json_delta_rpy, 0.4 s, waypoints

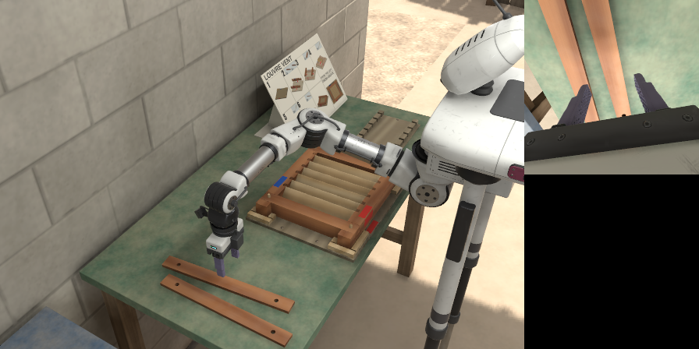R 627 429 94, 0 0 -100, 9 -100 0, 65. Base. Camera -38 1237 1171, 45 -66 -60, -84 -53 -4

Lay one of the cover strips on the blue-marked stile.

{"arm": {"position": {"x": 1.9, "y": -0.7, "z": -72.1}, "rotation": {"roll": 0.0, "pitch": 0.0, "yaw": 0.5}}}
